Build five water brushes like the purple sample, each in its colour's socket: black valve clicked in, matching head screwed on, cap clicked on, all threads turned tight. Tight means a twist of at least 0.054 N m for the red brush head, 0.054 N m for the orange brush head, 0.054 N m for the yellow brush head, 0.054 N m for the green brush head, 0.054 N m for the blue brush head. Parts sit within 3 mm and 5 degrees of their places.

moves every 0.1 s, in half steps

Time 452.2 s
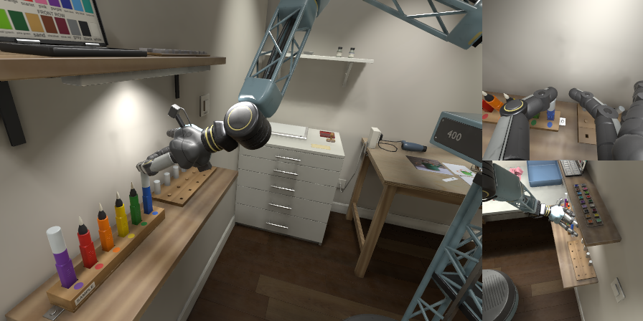C524 R452571391413546521521496598021t500478675i530625657m500522679r470624657e558448430

R502514502t500492503e496504498
R502492502t500491503
R502480502t500492503
R502476498t500494502
R506480512t500500499m500501500
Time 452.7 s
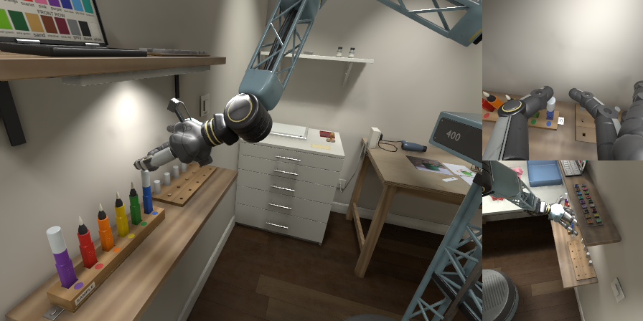C524 R452568391414547521521494598029t500470678i530625657m500522679r470624657e560444430

R508488536t500503499
R516496568t500504498
R524506590
R530520604500502498500
R532532608498502496500
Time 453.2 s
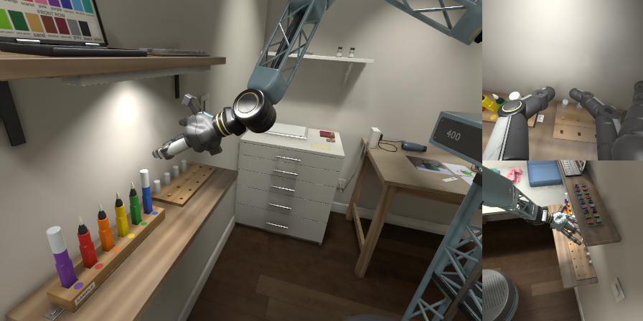C524 R456568409415548522521493597027t500473676i530625657m500523679r470624657e568442438

R530546606498502496500t500501500
R530554606498504496500
R528560602498504494500
R524564600498504494500e534548558
R522566596498504494500e532554556
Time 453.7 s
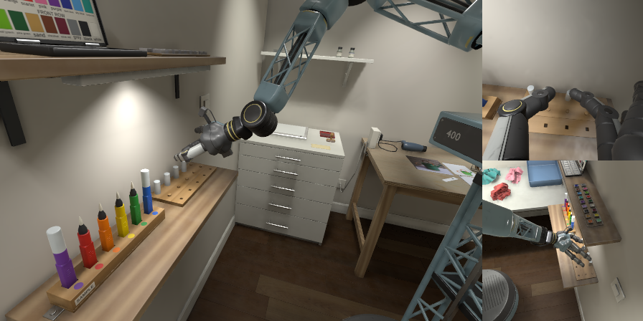C524 R463582435418552523524494597026t500474676i530625657m500523679r470624657e577451453

R518568594498504496500e526556548
R512560582498504496500e520548538
R508554570498504496500e514544530
R500538550498502496500e506530518
R492526532
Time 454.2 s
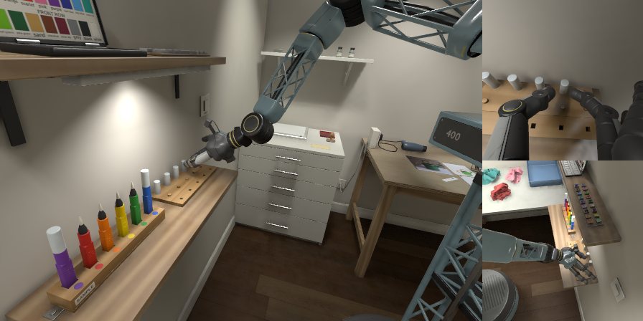C524 R466597455420556524526495596026t500474676i530625657m500523679r470624657e582463462

R488512514500502498500
hold
hold
R502498500500500500500
hold
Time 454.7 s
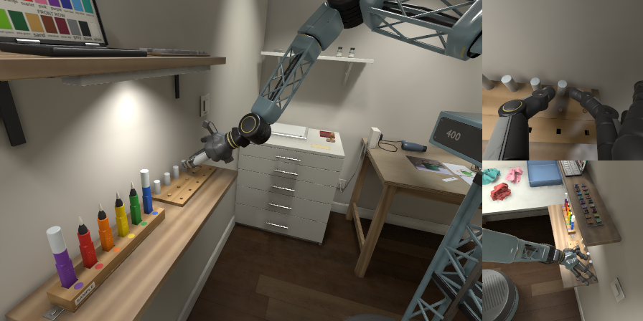C524 R465598456421556525527495596026t500474676i530625657m500523679r470624657e581464462

R500500500
hold
hold
hold
hold
R494502502
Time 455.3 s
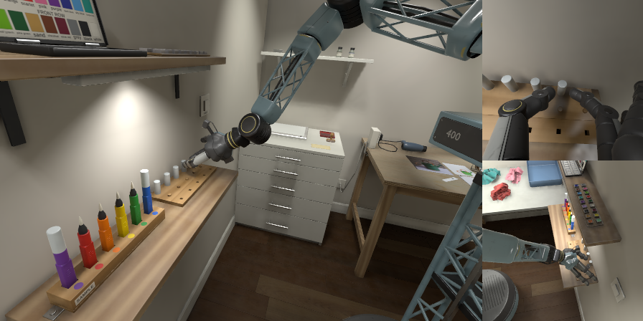C524 R465598456421556525527495596026t500474676i530625657m500523679r470624657e581464462

R486506502
R480510504
R480512504
R482508506
R486504504
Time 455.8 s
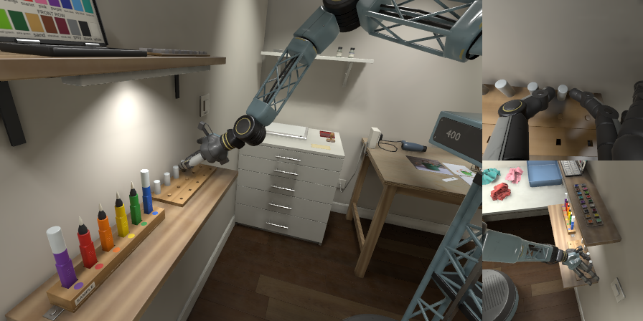C524 R460600457421556525527495596026t500474676i530625657m500523679r470624657e579467461

R492502502
hold
hold
Rt500502500m500497499
Rt500505500m500494499
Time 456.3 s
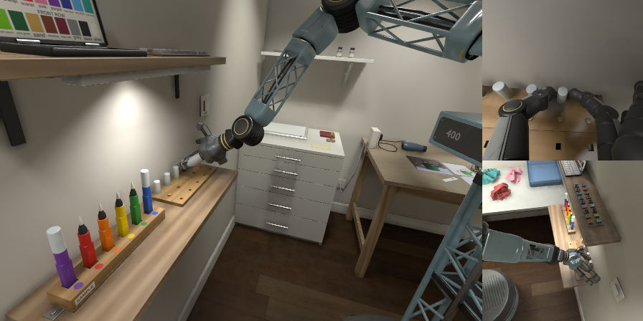C524 R459601458421556525527495596024t500475676i530625657m500522678r470624657e578467461

hold
Rt500505500m500495500
Rt500501500m500499500
Rt500501499i500497503m500498499r500498502
Ri500495505r500495504
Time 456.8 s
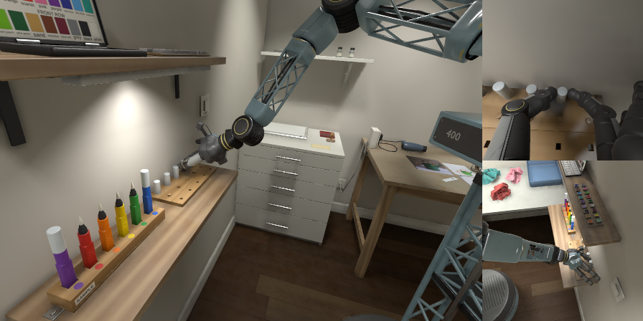C524 R459601458421556525527495596017t500478676i530624658m500519678r470624658e578467461

Rt500503499i500494505m500496499
Rr500496503
Ri500498501r500496503
Ri500497502
hold
R500494500
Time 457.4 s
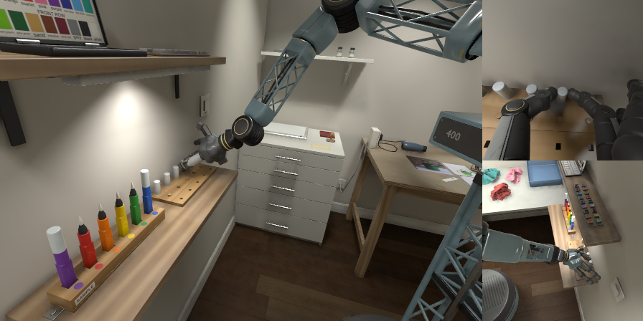C524 R459601458421556525527495596016t500479676i530617663m500518678r470617663e578467461

R500482500
R510472490500502500500
R526466470500506498500
R540462442498514498500
R548452420498524496500
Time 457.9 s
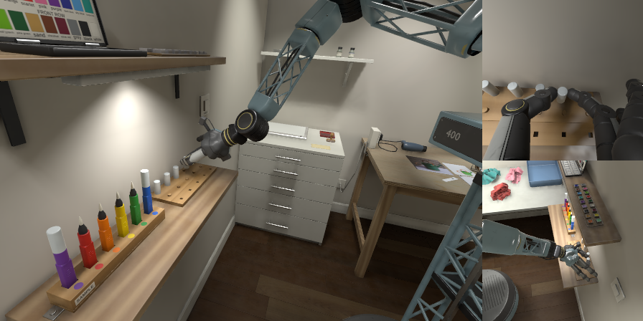C524 R464594452423557528531496595016t500479676i530616664m500518678r470616664e578459457

R552446404496532494500
R548444396498536494500
R538444392498538494500
R526446388498538494500e448448402
R514446384500540496500e444464400
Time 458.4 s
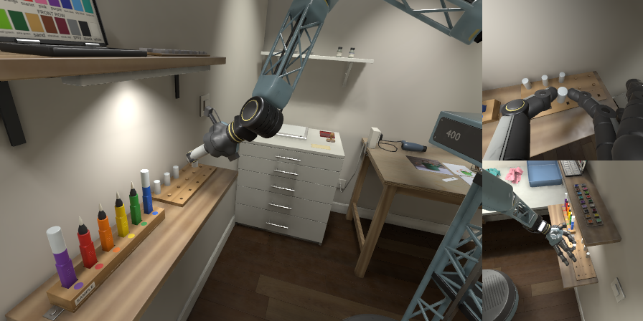C524 R474582430434560545555497584016t500479676i530616664m500518678r470616664e567441437

R506450382500542496500e440478398
R492452380502544498500e436490396
R478454380502544498500e434506396
R464460382504544500500e430524394
R450464386504544500500e428540394
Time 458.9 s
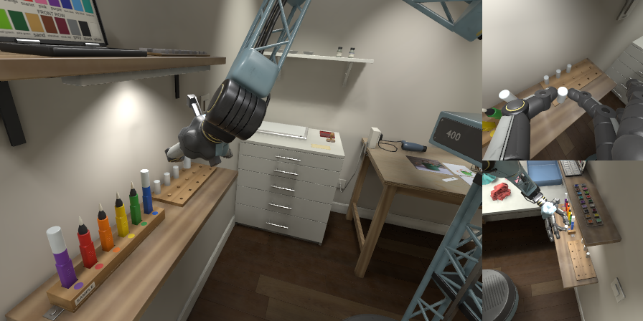C524 R473568399458561567583496556016t500479676i530616664m500518678r470616664e552440412

R436472392506542502500e428556394
R422478404506540502500
R418488420506534504500
R420494438506524504500
R434502456506514502500
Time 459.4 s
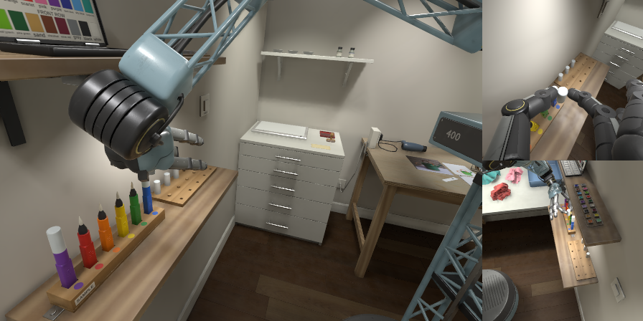C524 R457564378479558579596495528016t500479676i530616664m500518678r470616664e537456387

R454510476
R474512490
R490508500
hold
R500500500500498502500
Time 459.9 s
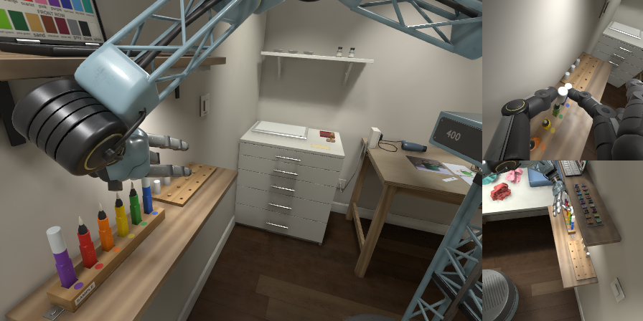C524 R449566374483556581597494524016t500479676i530616664m500518678r470616664e533462381

hold
hold
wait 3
R500500502
hold
hold
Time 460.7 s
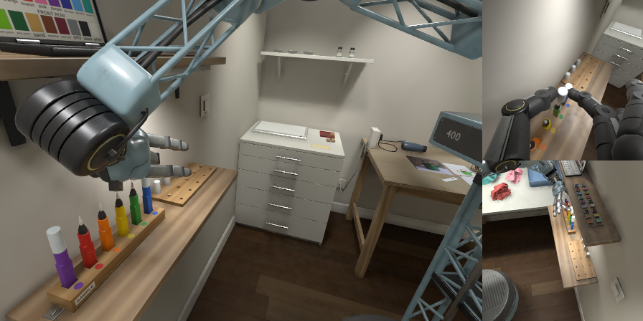C524 R449566374482556581597495525016t500479676i530616664m500518678r470616664e533462381

hold
R498498498498500498500
R496500494
R494502494
R496508494
R498514498
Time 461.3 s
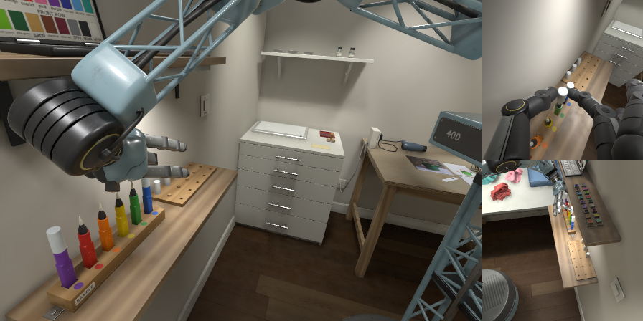C524 R448566373483557581597494525016t500479676i530616664m500518678r470616664e533463380

R500520500
R500524500
R500526498
R500526498
R500524500t500501500m500497499
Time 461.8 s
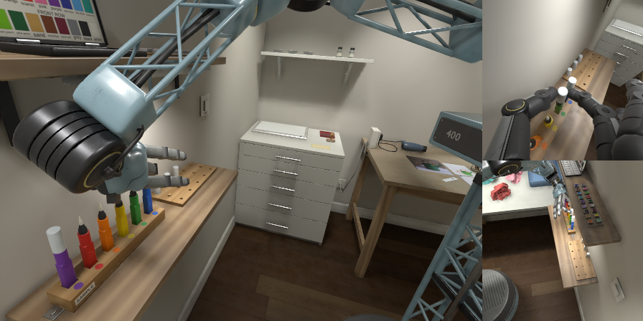C524 R448572373483556581597494525016t500479676i530616664m500518678r470616664e532467379

R502520500m500499500
R502516500t500499500m500501500
R500510500
R500504500t500499500m500501500
Rt500499500m500501500
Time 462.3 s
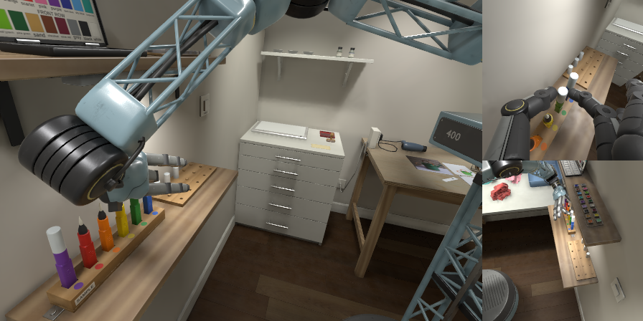C524 R448576373482556581597494525019t500478676i530616664m500520678r470616664e531469379

Rt500498500m500502500
hold
Ri500504497m500502500r500504497
Ri500506495r500506495
Ri500507494r500507495
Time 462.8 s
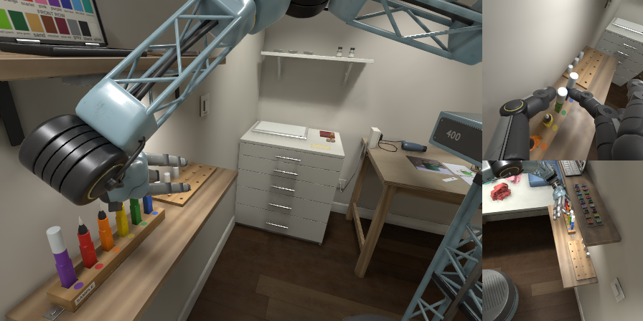C524 R448576373482557581597495525023t500476676i530617663m500522678r470618663e531469379

R500498500i500505496r500505496
R500494500i500504497r500503497
R502482500502500500500
R504472502506500500500r500501499
R512472506510500502500
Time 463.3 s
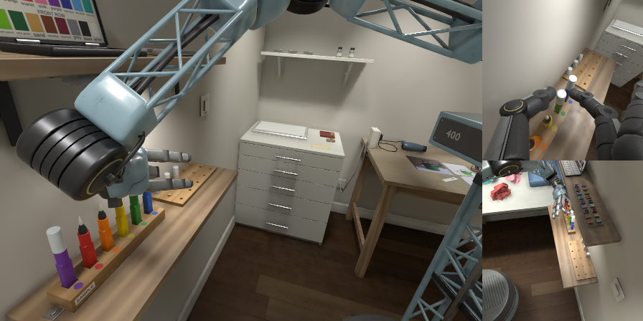C524 R448572373482555581597494525023t500476676i530625657m500522678r470624657e532467379

R520478508512500502500e504488500
R524488512512500502500
R522496512512502502500
R514502508508502502500
R508506500
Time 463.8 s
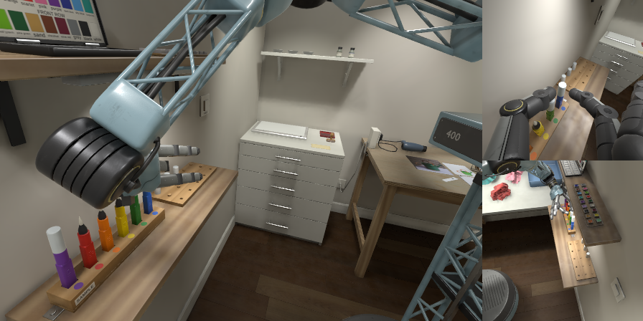C524 R453570375482547586597494524023t500476676i530625657m500522678r470625657e532465378

R504506500
R502508502
R500510500
R500512500
R500516500
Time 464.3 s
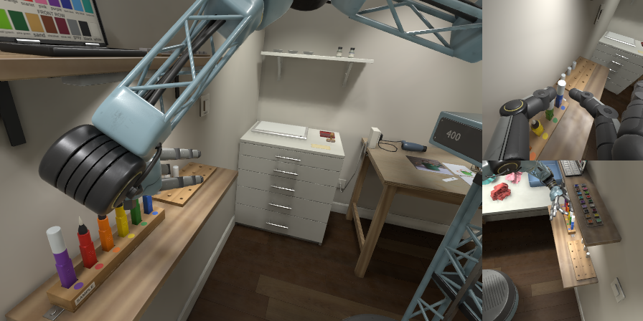C524 R453571375482547586597494524022t500477676i530625657m500522678r470625657e532466378

R500520500
R500522500
R502524500t500497501
R502526502
R502528502t500495502
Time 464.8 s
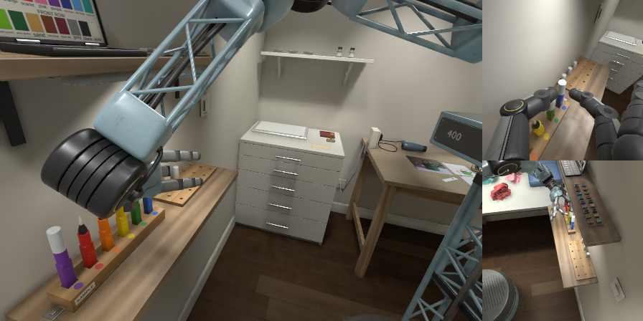C524 R453572375481546587597496524020t500479674i530625657m500522678r470625657e531467378

hold
R502528500t500494503
Rt500493503
hold
Rt500493503
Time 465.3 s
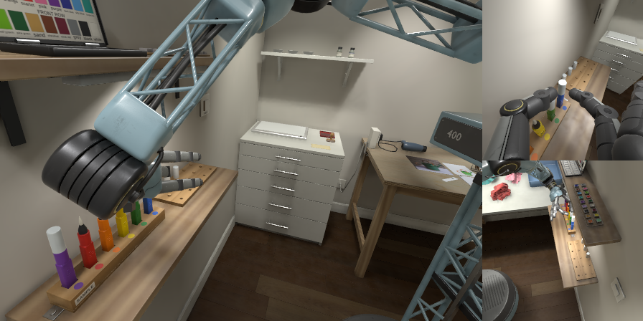C524 R453572375480546587597497523021t500478675i530625657m500522678r470625657e531467377

R502516502t500492503
R502494502
R502480500t500492503
R500474498
R502476510500496496500t500499500m500501500
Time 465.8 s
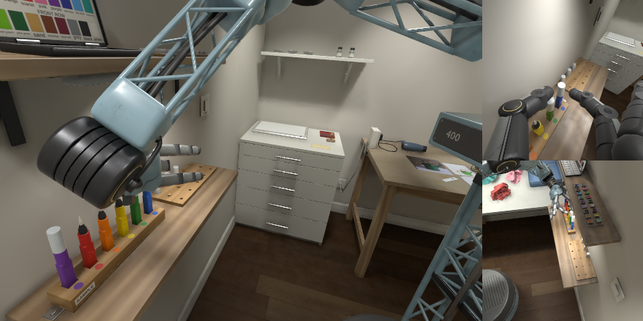C524 R453569375481547586597494524028t500471678i530625657m500522678r470625657e532464378

R502484534498490496500t500503498
R506490568494480496500
R510492596490468496500e544434600
R518502614490458494500e558428620
R522518618490452494500t500501500e566436624
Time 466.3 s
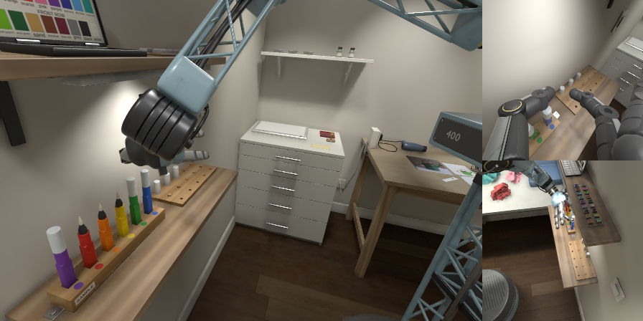C524 R455567395463552577587492548026t500474676i530625657m500523679r470625657e541451396

R524538614490448494500e566450618
R526552610492448494500e564470616
R526562608494448496500
R524572604494450498500
R520576598494452500500
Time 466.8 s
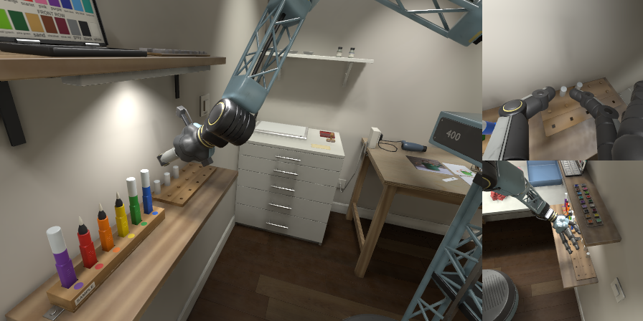C524 R460581422436558551558493581026t500474676i530625657m500523679r470625657e556445424

R518576596496456502500
R516572590498458502500
R512562582500462504500
R506548566500470504500
R496534544498478504500
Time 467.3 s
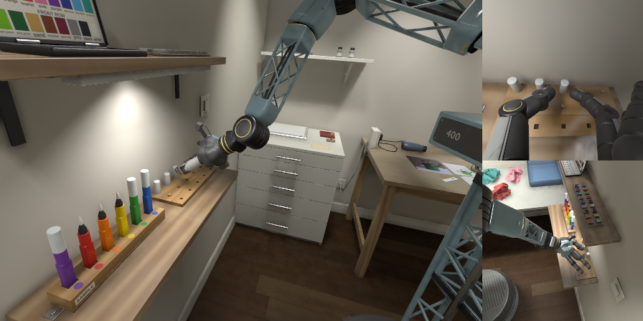C524 R462596440423557530533494594026t500474676i530625657m500523679r470625657e569457448

R488518524498486504500
R492508510500494502500
R496502502
hold
hold
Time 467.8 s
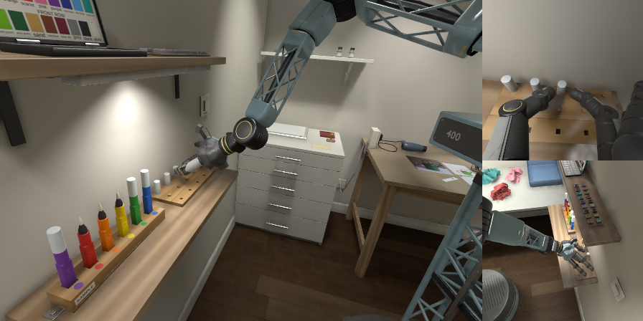C524 R461598443421556525527495596026t500474676i530625657m500523679r470625657e571461453

hold
hold
hold
hold
hold
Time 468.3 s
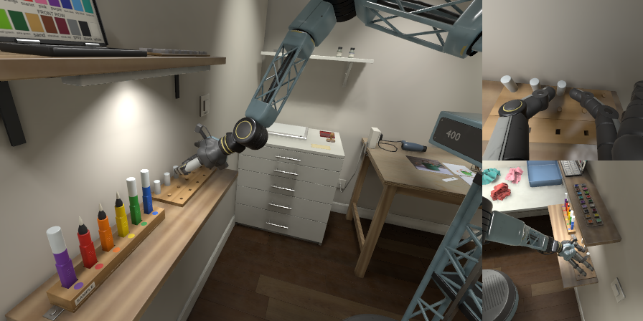C524 R461598443421556525527495596026t500474676i530625657m500523679r470625657e571461453

hold
hold
R494502500
R486506502
R480510504
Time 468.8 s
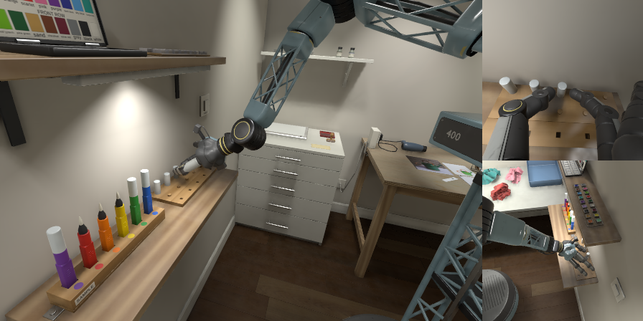C524 R459599443421556525527495596026t500474676i530625657m500523679r470625657e570462452

R480510504
R482508506
R486506504
hold
hold
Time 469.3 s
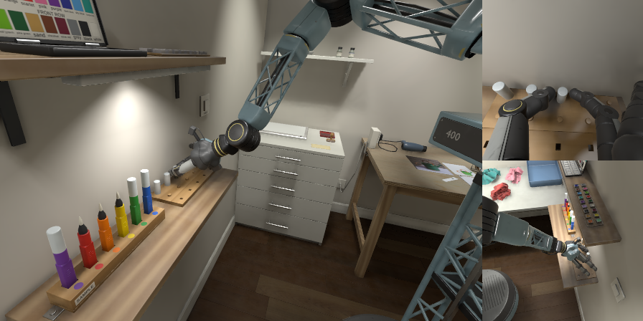C524 R455601444421556525527495596026t500474676i530625657m500523679r470625657e568465452

hold
Rt500504500m500495500
Rt500506500m500494500
Rm500494500
Rt500505500m500496500
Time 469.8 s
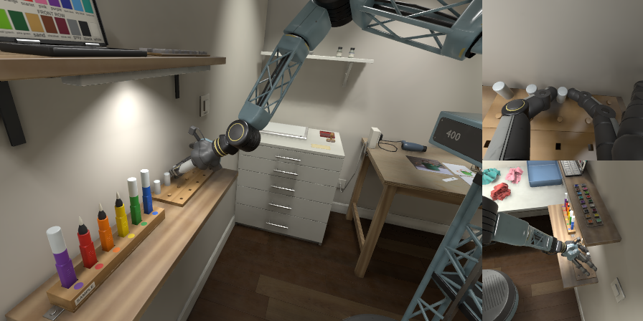C524 R456601444421556525527495596017t500479676i530625657m500519679r470625657e568464452

Rt500502499i500498502m500496498r500498502
Ri500496503r500495504
Rr500494505
Ri500497503r500494505
Ri500495504r500496503
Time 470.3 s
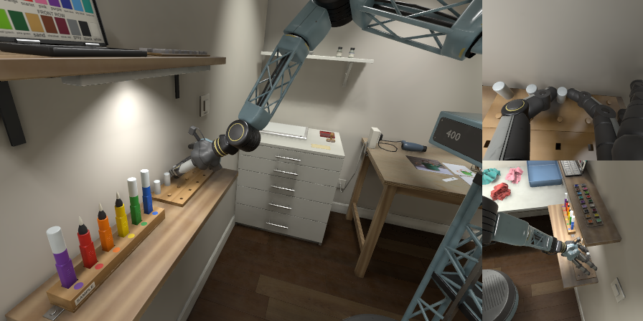C524 R456601444421556525527495596016t500478676i530621660m500518678r470619662e568464452

hold
hold
hold
Ri500499501r500499501
R500498500
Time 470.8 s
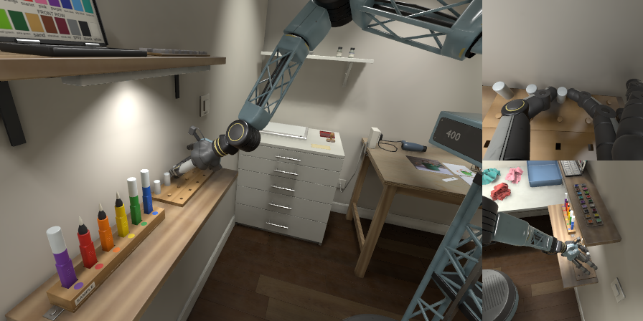C524 R456601444421556525527495596016t500478676i530616664m500518678r470616664e568464452

R500486500
R504476496
R516468478498506500500
R530466454498512498500e496458476
R540460426498520496500e480446452
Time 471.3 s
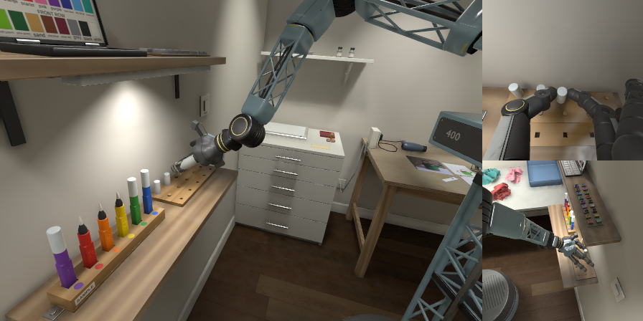C524 R460594438423557528532496595016t500478676i530616665m500518678r470615664e569458449

R546456408498526494500e468436430
R546454394498530494500
R544454390498532494500
R536452386498534496500
R526452384498536496500
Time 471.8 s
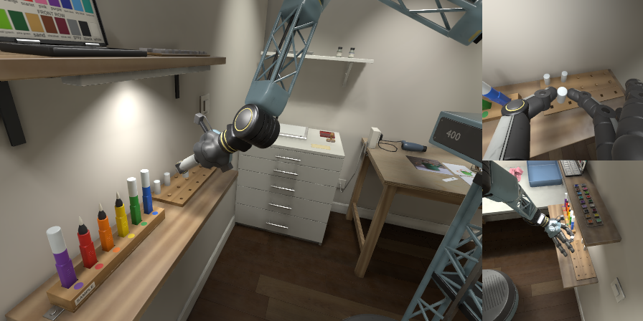C524 R471582413434560546555497583016t500478676i530616665m500518678r470615664e560444430

R514454380500536496500e452478400
R502454382500536498500e452490402
R490454382502538498500e450502400
R474454384502540498500
R456458386504540500500
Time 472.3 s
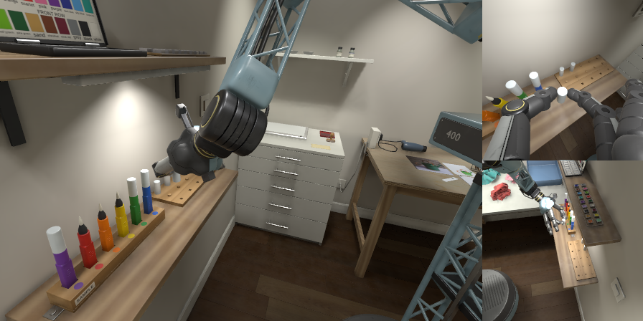C524 R469571384453561564579496561016t500478676i530616665m500518678r470615664e549442406

R440462394504540502500
R426468408504538502500
R418472424504536502500
R416480444506532502500e454574418
R420490460506528504500
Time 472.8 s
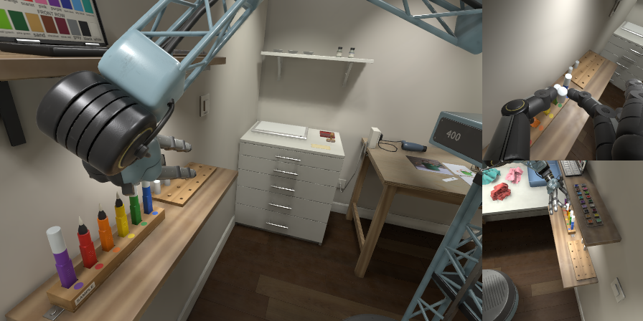C524 R453564366474558577593495536016t500478676i530616665m500518678r470615664e536455381

R442502476506520504500
R464510488504514504500
R486508496
R496504502
R500500502
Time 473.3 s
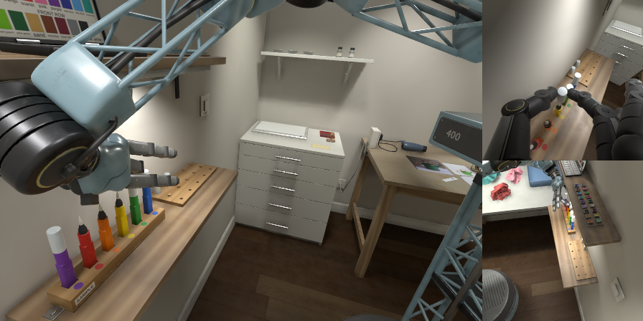C524 R445566363482556581597495524016t500478676i530616665m500518678r470615664e531466372

hold
hold
R500500496500500502500
R500500492498500502500
R500504492498500502500
R500508496
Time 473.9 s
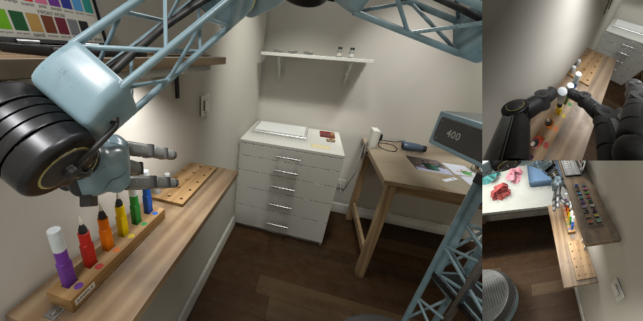C524 R445566361481556580597497525016t500478676i530616665m500518678r470615664e531466372

R500516500
R500520500
R500526500
R500526500
R500526500
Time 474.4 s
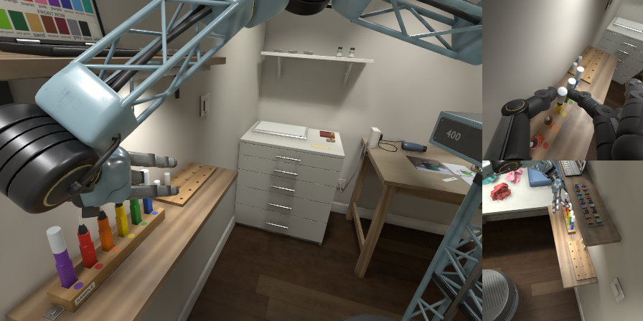C524 R445571361481556580597497525016t500478676i530616665m500518678r470615664e530469371

R500524500m500498500
R500520500t500501500m500499500
R500516500t500499500m500501500
R500508500
Rt500498500m500501500
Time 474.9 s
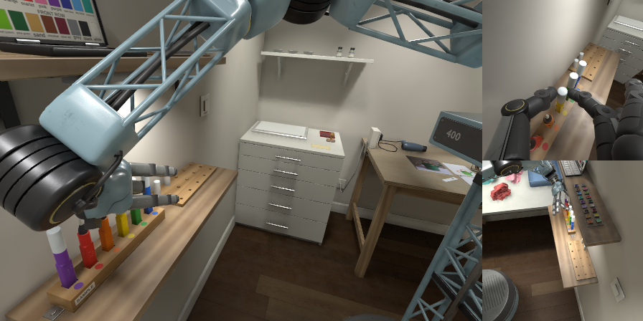C524 R445576361481556580597497525018t500478676i530616665m500519678r470615664e530472370

Rm500501500
Rt500498500m500502500
Ri500502498r500503498
Ri500506495m500502500r500506495
Ri500507494r500507495
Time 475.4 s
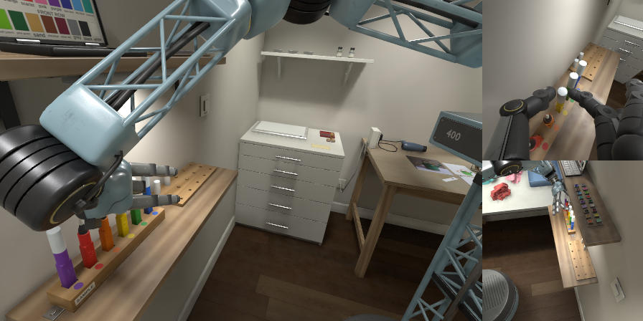C524 R444576361481556580597497525022t500476676i530616664m500521678r470617663e530472370

R500496500i500506495r500506495
R502490500i500504496
R502478502504500500500i500503498r500502498
R508474504508500502500
R516476506512500502500r500501499
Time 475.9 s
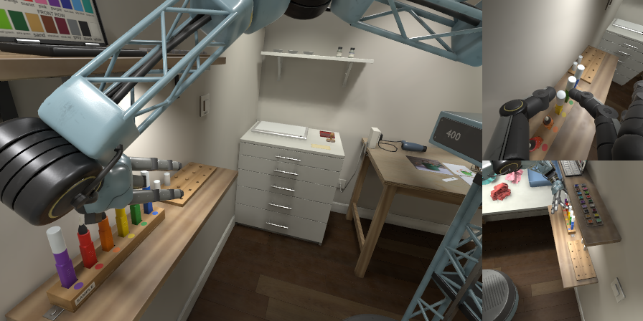C524 R445572362481554582597497525023t500475676i530625657m500522678r470624658e530470370

R522484508512500502500
R522490510512502504500
R518498508510502502500
R512504504
R504506502502500500500
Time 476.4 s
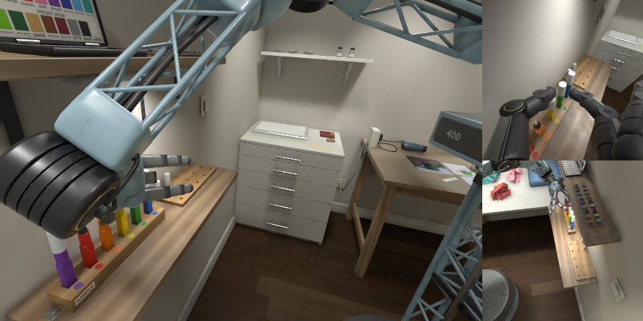C524 R450570364480547586597496524023t500475676i530625657m500522678r470625657e531468369

R502508502
R500510502
R500512500
R500514500
R500518500
